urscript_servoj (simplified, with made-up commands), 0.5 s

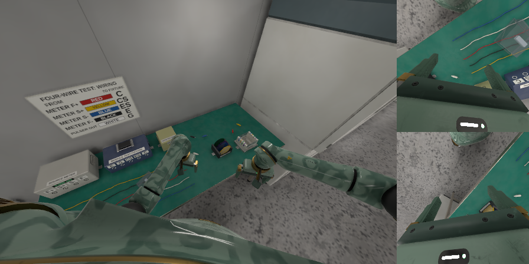R joints 57 36 -92 98 -146 87 -139, 377 -165 264, 0 0 -100, 0 100 0, 110. L joints 9 -2 -13 89 42 -121 55, 380 158 215, 0 0 -100, 0 100 0, 110. Torso joints 635. Base. Camera 88 17 870, 64 15 -76, 22 -97 0
right: servoj([1.0006, 0.6365, -1.6074, 1.7119, -2.5427, 1.5202, -2.4215])
right: rq_move(0)
left: servoj([0.1618, -0.0281, -0.2344, 1.5485, 0.7347, -2.1136, 0.9620])
left: rq_move(0)
set_torso([0.635])
set_base([0.000, 0.000, 0.0000])

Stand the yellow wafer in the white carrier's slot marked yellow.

right: servoj([1.0008, 0.6352, -1.6071, 1.7096, -2.5413, 1.5202, -2.4229])
left: servoj([0.1632, -0.0279, -0.2341, 1.5463, 0.7350, -2.1132, 0.9615])
set_base([0.054, -0.048, 0.1723])
